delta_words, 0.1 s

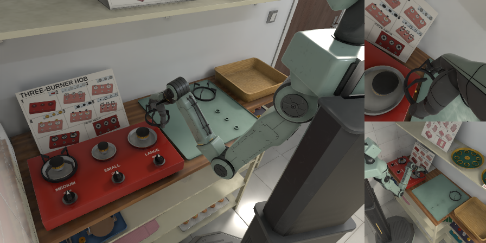R -43 756 900, 2 100 2, -50 -1 87, 108, tips 26 0 148, 29 128 148, 6 127 150, -18 144 139. Base. Camera 909, 6 65 76, 100 -9 0

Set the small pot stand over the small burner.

R left 36 up 1 near 30 ccw 2 close 15t499506500i499494502m501493501r500499500
